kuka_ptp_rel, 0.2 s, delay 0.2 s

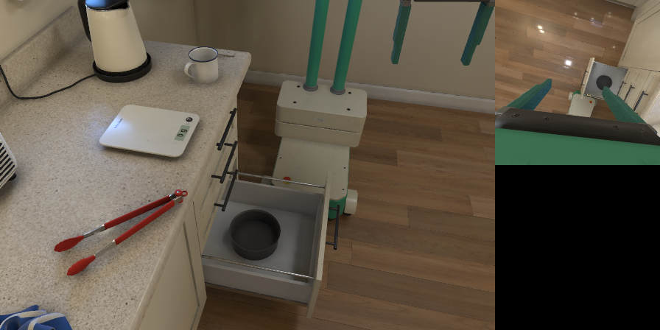R joints -74 107 75 109 -107 -98 136, 545 193 984, 4 5 -100, 11 -99 -5, 128. Camera 1335 -17 1394, -69 -15 -71, -22 98 0

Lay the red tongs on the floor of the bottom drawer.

PTP_REL {A1 -0.04, A2 -1.14, A3 -0.47, A4 0.76, A5 1.01, A6 1.52, A7 0.25}
GRIP(125.0)
